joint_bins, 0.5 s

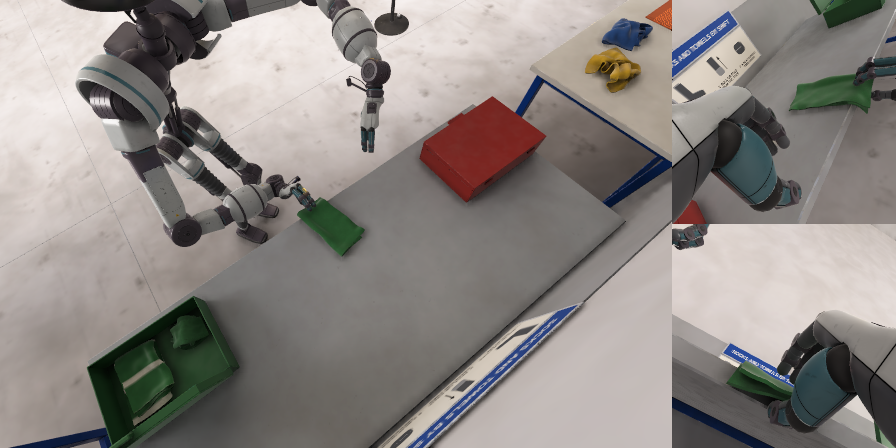R joints 32 30 -66 98 -93 -97 102, 588 -160 821, 86 -48 -17, 16 -7 99, 36, tips 22 29 153, 30 87 154, 6 84 155. L joints 108 47 -103 91 125 -39 -53, 752 107 975, 5 -17 -98, -24 96 -17, 48, tips 21 -24 154, 30 -92 155, 6 -93 155. Torso joints 499. Base. Camera 966 -697 1988, -20 38 -90, 95 32 -7

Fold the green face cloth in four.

128 128 128 129 128 128 127 43 128 133 128 128 123 128 128 121 128 128 128 128 128 128 128 128 104 128 128 128 128 128 128 128 128 128 128 128 128 128
